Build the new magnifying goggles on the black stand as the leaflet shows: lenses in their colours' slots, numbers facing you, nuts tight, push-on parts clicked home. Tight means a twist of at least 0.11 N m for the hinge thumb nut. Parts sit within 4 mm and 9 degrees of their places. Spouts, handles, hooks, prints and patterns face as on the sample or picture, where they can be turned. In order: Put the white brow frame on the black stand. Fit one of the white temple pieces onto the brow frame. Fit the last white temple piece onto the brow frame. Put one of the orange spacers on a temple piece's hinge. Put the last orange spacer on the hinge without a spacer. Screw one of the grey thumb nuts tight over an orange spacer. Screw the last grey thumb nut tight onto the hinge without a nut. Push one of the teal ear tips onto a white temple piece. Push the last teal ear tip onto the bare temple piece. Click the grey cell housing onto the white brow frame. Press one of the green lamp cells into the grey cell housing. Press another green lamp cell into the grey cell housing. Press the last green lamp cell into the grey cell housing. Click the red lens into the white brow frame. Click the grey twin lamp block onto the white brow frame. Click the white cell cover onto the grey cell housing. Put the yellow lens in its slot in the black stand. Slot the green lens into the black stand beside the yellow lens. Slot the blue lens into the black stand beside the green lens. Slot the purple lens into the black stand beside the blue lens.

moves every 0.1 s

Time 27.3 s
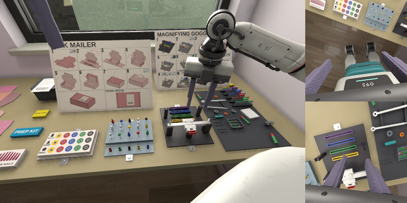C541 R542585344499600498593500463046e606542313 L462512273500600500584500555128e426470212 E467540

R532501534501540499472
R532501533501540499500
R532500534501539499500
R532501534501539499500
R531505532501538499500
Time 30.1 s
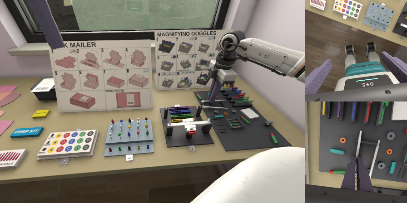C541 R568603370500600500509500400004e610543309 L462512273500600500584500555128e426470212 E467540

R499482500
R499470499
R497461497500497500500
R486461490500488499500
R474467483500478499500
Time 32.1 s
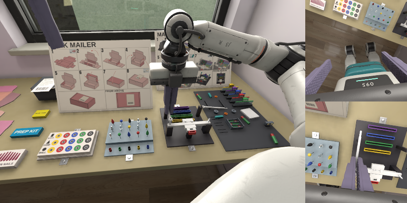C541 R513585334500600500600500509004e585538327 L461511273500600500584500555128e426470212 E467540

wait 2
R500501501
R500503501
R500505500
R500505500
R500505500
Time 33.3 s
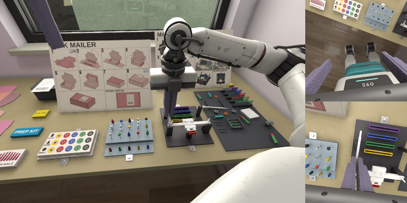C541 R513589335500600500600500509004e586539327 L462512273500600500584500555128e426470212 E467540

R500505500
R500504500
R500503500
hold
hold
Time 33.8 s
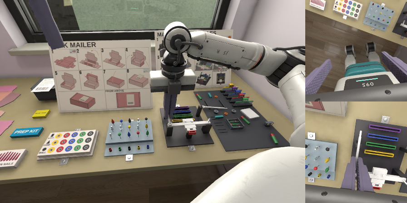C541 R513591335500600500600500509004e586540327 L461512273500600500584500555128e426470212 E467540

hold
R500499500500500500510
R500499500500500500509
hold
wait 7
R501493501500501500500
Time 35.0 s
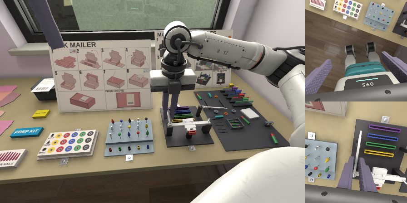C541 R513591335500600500600500509013e586540327 L462512273500600500584500555128e426470212 E467540

R503487502500503500504
R511486506500512500500
R522489512500522500500
R529493516500531500500
R533498517500536500500
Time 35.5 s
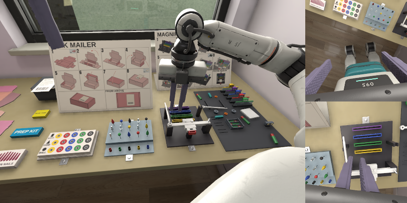C541 R522585339500600500598500478017e592538324 L462512273500600500584500555128e425470212 E467540

R536500518500537499500
R536500519500537499500
R535500519500538500500
R535500519501538500500
R535500519501538499500
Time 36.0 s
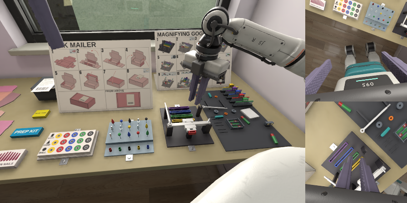C541 R541585350500600500559500419017e604539315 L461512273500600500584500555128e425470212 E467540

R535501519500537499500
R535504518500537500500
R534508517501536500500
R526519513501527500500
R516528509500517500500
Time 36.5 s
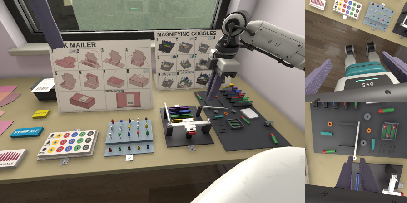C541 R559589359500600500497500400017e611539307 L461512273500600500584500555128e425470212 E467540

R508526505500509499500
R503518502
R500509500
hold
hold
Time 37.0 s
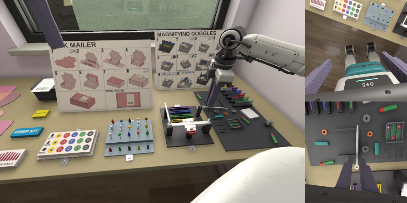C541 R561598360500600500489500401017e613540306 L461512273500600500584500555128e426470212 E467540

hold
R502502499500496500500
R504505499500492501500
R505509499500491501500
R504511499500493500500
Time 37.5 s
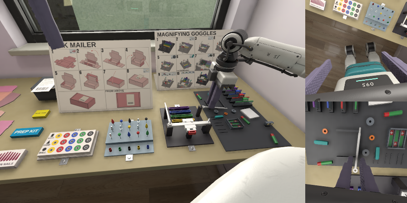C541 R563600360500600500500500400017e614540305 L462512273500600500584500555128e425470212 E467540

R502511499500496500500
R500509500
R500505500
hold
R500501500
R500501500500500500482
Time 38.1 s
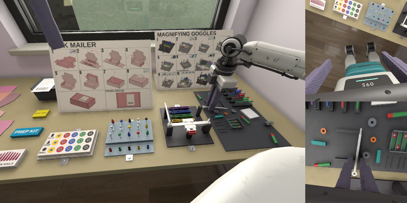C541 R563603359500600500502500400017e614540304 L462512273500600500584500555128e426470213 E467540

hold
hold
hold
hold
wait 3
R500493500
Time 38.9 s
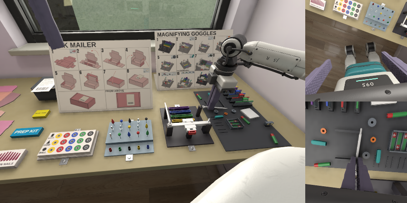C541 R563603359499600500502500400004e614540304 L462512273500600500584500555128e426470213 E467540

R500483500
R499469499500497500500
R497461496500492499500
R493464490501480499500
R489473483501467499500
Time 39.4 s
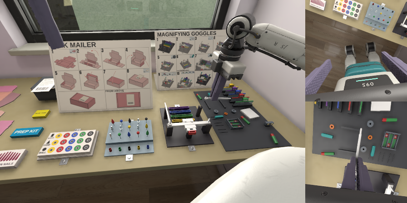C541 R562587357500600501517501402004e613539305 L461512273500600500584500555128e426470212 E467540

R488483480501461500500
R487492480501460500500
R487497480501460499500
R487499479501460498500
R487500479501460498500
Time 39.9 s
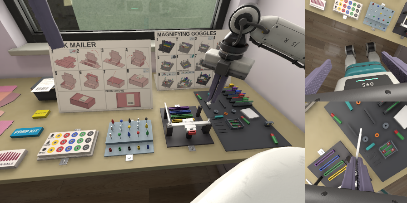C541 R555582346500600504580502441004e614538304 L462512273500600500584500555128e426470212 E467540

R487501480501460499500
R487501481501461499500
R489501482501464498500
R492504487501474499500
R495506493501486499500
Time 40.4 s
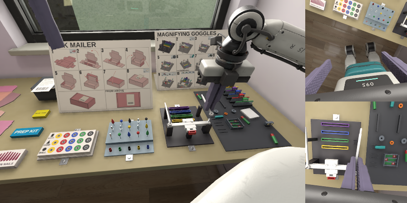C541 R549583337500600507600500500004e615538303 L462512273500600500584500555128e426470212 E467540

R498505497500494500500
hold
hold
hold
R500501501501500500500
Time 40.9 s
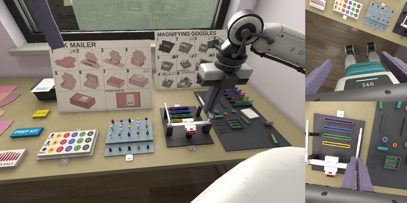C541 R548585336499600507600500509004e615538303 L462512273500600500584500555128e426470212 E467540

R500503501502500500500
R500505501503500500500
R500506501
R499505501
R499505500
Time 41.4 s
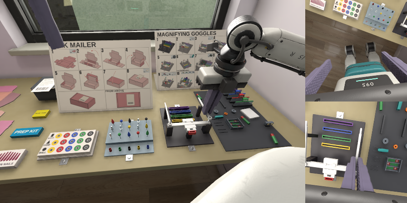C541 R548587336499599510600500509004e616538302 L461512273500600500584500555128e426470212 E467540

R500505500
R501505500
R500504500
R500504500
R500505500
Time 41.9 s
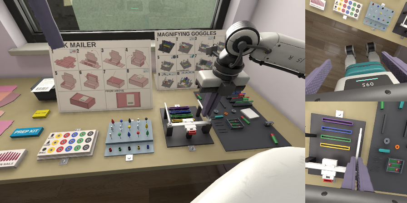C541 R548590336499599510600500509004e616538301 L461512273500600500584500555128e426470212 E467540

R500505500
R500504500
hold
R500501500
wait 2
R500500500500500500510
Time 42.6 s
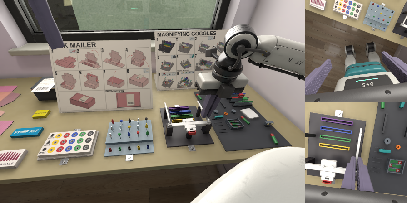C541 R548591336499599510600500509004e617538301 L462512273500600500584500555128e426470212 E467540

R500500500500500500509
hold
hold
hold
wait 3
R501493500500501500500
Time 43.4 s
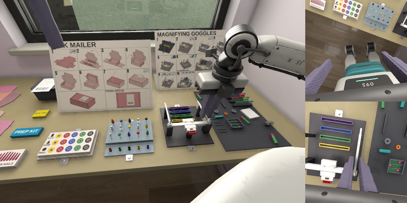C541 R548591336499599510600500509013e617538301 L462512273500600500584500555128e426470212 E467540

R504486502500502500512
R515485508498507501500
R529489515497514501500
R539495519496519501500
R543499521496521501500
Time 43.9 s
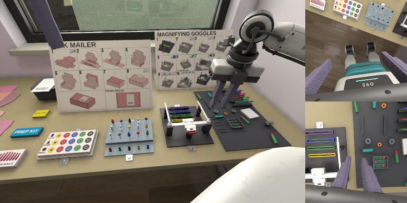C541 R562585343499600505599502485025e620537296 L462512273500600500584500555128e426470212 E467540

R544504522496521500500
R542509521496520499500
R531521516497515499500
R519531510499510499500
R509529505
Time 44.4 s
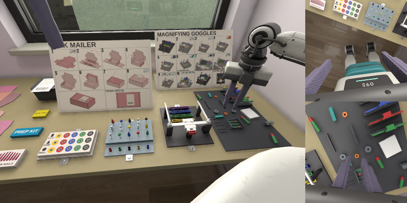C541 R578596351500600500591500458025e622535291 L461512273500600500584500555128e425470212 E467540

R503520501
R500510500501500500500
hold
hold
hold
R500505500e500504501
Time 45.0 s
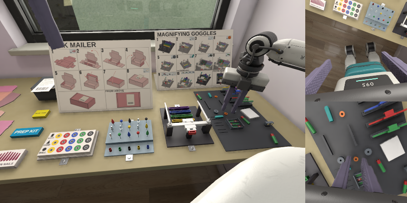C541 R579599352500600500591500458025e622535290 L461512273500600500584500555128e426470212 E467540

R500511500
R499513500
R500511499
R500506499
R500502500
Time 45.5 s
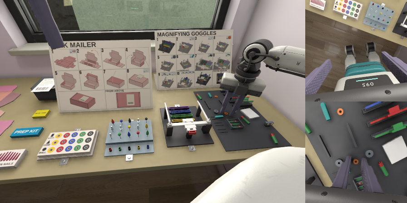C541 R579605351500600500591500458025e622535290 L462512273500600500584500555128e426470212 E467540

hold
R500500500500500500474
hold
hold
hold
hold
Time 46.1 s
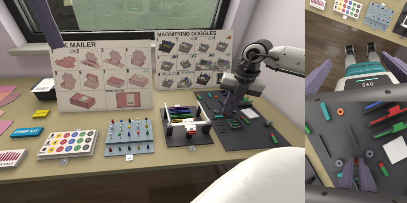C541 R578605351500600500591500458011e622535290 L462512273500600500584500555128e426470212 E467540

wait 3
R500492500
R500484500
R500473500
R498465500
R491460497
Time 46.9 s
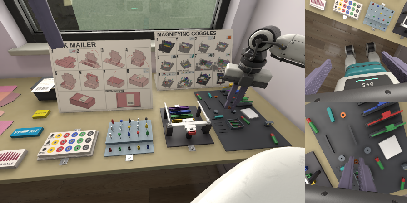C541 R578596351500600501591500458011e622535291 L461512273500600500584500555128e426470212 E467540

R482461493
R469473487
R460487483
R455495482
R454499482499499501500
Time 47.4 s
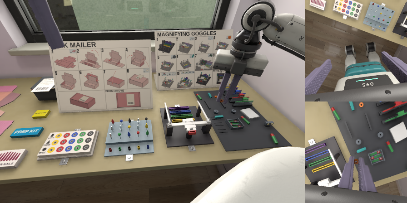C541 R561581344501600501591500458011e617537300 L462512273500600500584500555128e426470212 E467540

R454500481
R454500481
R454500481e474505530
R454501481500499500500e470503530
R454501482e466501530
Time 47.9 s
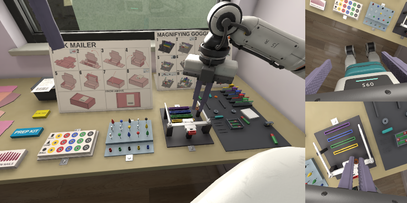C541 R538581335500600500591500459011e603540316 L462512273500600500584500555128e425470212 E467540

R454500482
R457500482e465497523 Le499501500
R463502484e470491516
R476507490e485491508
R489511496
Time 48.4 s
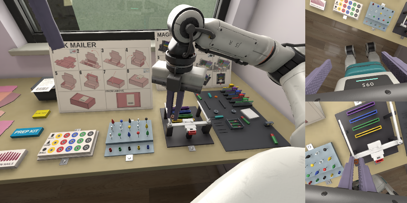C541 R515583326501600501591499460011e586538327 L461512273500600500584500555128e426470213 E467540

R497508499
hold
hold
hold
R500501500
R500503500
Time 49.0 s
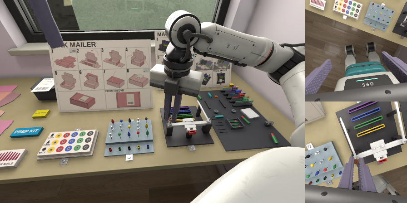C541 R514585325500600500591500460011e586538327 L462511273500600500584500555128e425470213 E467540

R500504500
R500504501
R500505501
R500505500
R500504500
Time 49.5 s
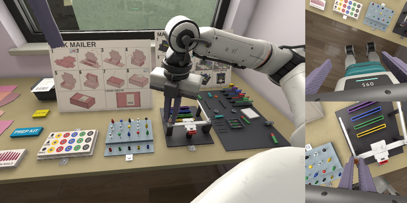C541 R514587325500600500591500460011e587539327 L462511273500600500584500555128e425470213 E467540

R500504500
R500504500
R501504500
R501503500
hold
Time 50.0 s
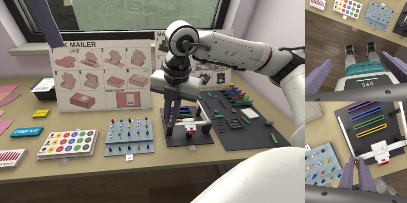C541 R514589325500600500591500460011e587540326 L461511273500600500584500555128e425470213 E467540

hold
hold
R499500500500500500510
hold
R500500500
hold
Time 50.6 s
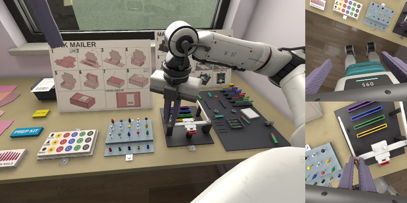C541 R514589325500600500591500460017e587540327 L461511273500600500584500555128e425470213 E467540

hold
hold
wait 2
R500493500
R503485502500500500504
R512482511500504500500
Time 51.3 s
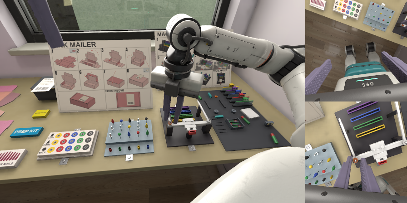C541 R515585326500600500591500459021e587539327 L462511273500600500584500555128e426470213 E467540

R522484520500508500500
R531491527500511500500
R536497531500513500500
R538500533500514500500
R538500533500514500500
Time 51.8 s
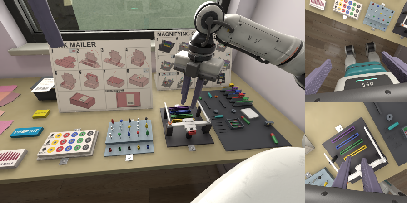C541 R533582342499600500579500439025e599538319 L462511273500600500584500555128e425470213 E467540

R538500533500513500500
R538500533501513499500
R537500533501514499500
R537500533501514499500
R538500533501514500500
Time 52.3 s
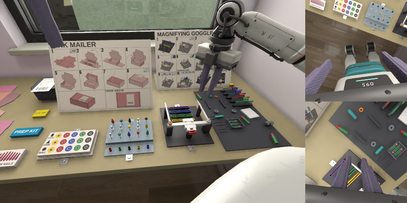C541 R554582360500600500561500421025e606539313 L462511273500600500584500555128e425470213 E467540

R538500533501513500500
R537500533500513499500
R536502533500514499500e496497503
R534510531501513499500e497498502
R531519528501511500500e497501502
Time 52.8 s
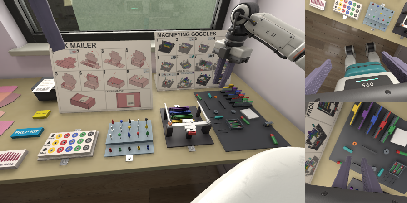C541 R573584376500600499541500409025e606539313 L462512273500600500584500555128e425470212 E467540

R521530519501507500500e500505500
R510536510501504499500e503505497
R503531504
R500520501
R499510500
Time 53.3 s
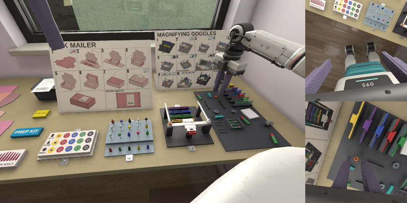C541 R579599382500600500534500406025e607541313 L462512273500600500584500555128e425470212 E467540

hold
hold
hold
R500506500
R500512500
R500513500
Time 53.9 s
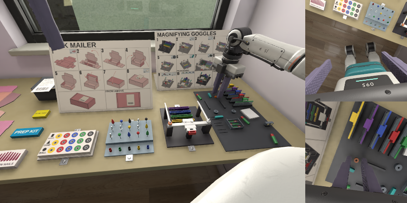C541 R579603382500600500534500406025e607541312 L462512273500600500584500555128e425470213 E467540

R500510500
R500506500
hold
hold
R500499500500500500474
hold
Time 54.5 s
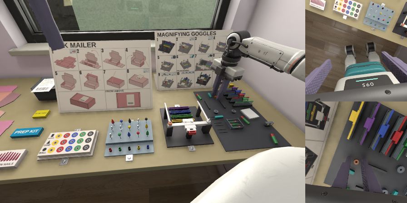C541 R579605382500600500534500406025e607542312 L461512273500600500584500555128e425470213 E467540

hold
hold
hold
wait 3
R500493500
R500483500
